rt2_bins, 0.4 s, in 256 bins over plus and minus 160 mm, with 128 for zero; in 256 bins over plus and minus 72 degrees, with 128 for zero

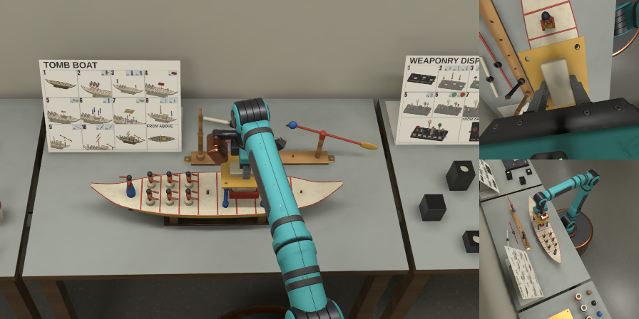R 427 15 211, -1 0 -100, -98 18 0, 41. Camera -588 331 1696, 57 -17 -81, -22 -97 5

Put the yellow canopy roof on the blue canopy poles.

0 127 128 118 128 128 128 182
